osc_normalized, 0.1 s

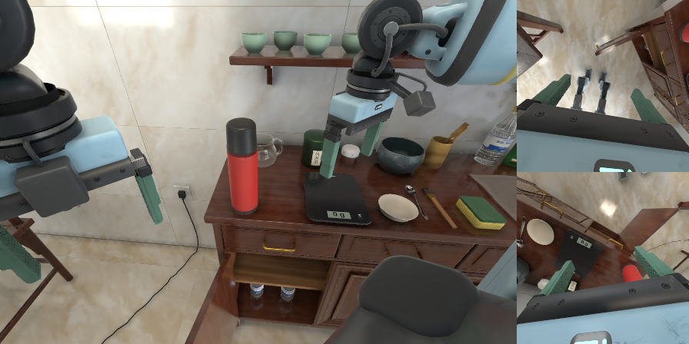R 378 -404 664, 1 0 -100, 2 100 0, 110. L 432 -14 690, 0 0 -100, 0 -100 0, 110. Camera 197 -54 897, 64 -49 -59, -61 -79 0

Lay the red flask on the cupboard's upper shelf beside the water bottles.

[0.119, 0.044, 0.063, 0.002, -0.030, -0.051, -1.00, 0.000, 0.001, 0.000, 0.000, 0.000, 0.000, -1.00]
